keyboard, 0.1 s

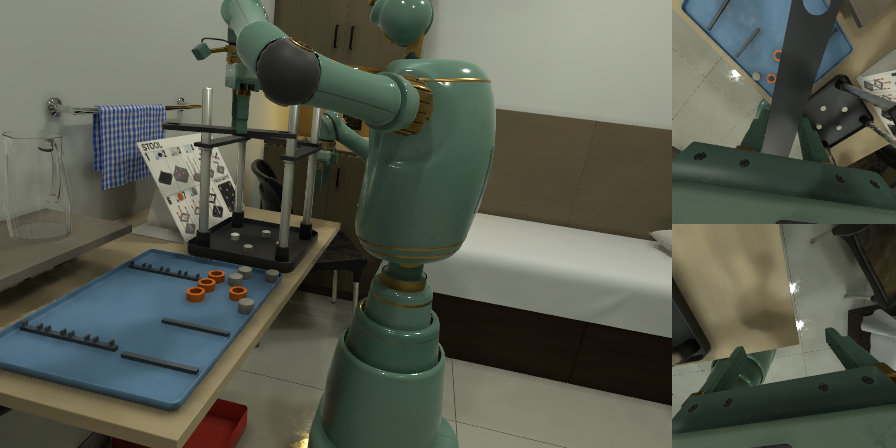R -12 332 1548, 0 100 0, 19 0 98, 110. L -189 100 934, -1 100 0, -39 -1 92, 41. Base. Camera 1231, 3 29 96, 99 -11 0

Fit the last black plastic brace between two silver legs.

L> r19 w16 e4 x39
